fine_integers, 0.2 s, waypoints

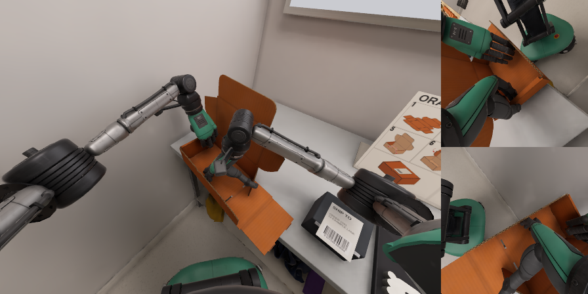R 354 -89 855, -32 -38 -87, 45 74 -49, 96, tips 15 -36 107, 21 130 107, 4 130 108, -13 131 104, -30 124 84. L 559 -12 864, 38 -1 -92, 82 46 33, 10, tips 15 -39 125, 21 -61 125, 4 -67 124, -12 -59 121, -28 -62 110. Base. Head -9 40. Camera 145 -13 1279, 66 -12 -74, -15 -99 2
35398,-8885,85491,-7971,-27404,6965,9600,1500,-3597,10659,2115,12986,10678,408,13029,10795,-1262,13099,10443,-3048,12448,8409,55942,-1222,86427,14514,23804,2707,1001,1526,-3900,12469,2115,-6076,12479,432,-6725,12400,-1203,-5921,12095,-2754,-6234,10951,0,0,0,-1568,6942

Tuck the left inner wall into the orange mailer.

35396,-8893,85493,-7856,-27427,6920,9600,1490,-3562,10707,2218,12983,10675,416,13020,10853,-1254,13070,10462,-3023,12448,8383,55989,-1167,86348,14421,23935,2697,942,1526,-3800,12469,2115,-6176,12479,436,-6649,12395,-1203,-6021,12095,-2754,-6334,10951,5,-22,-9,-1435,6769
